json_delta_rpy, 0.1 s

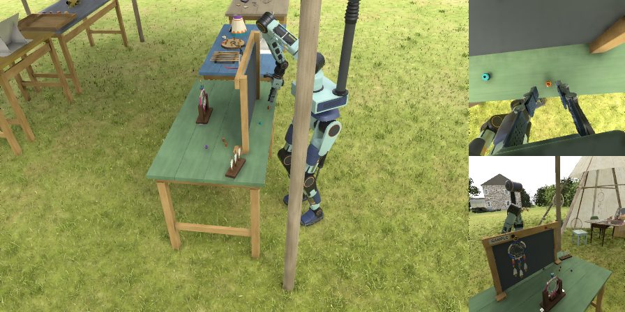R 104 -366 71, 24 -9 -97, -37 -93 0, 46. Base. Camera 1149 1632 1360, -28 -73 -62, -92 39 -5

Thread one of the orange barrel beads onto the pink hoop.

{}
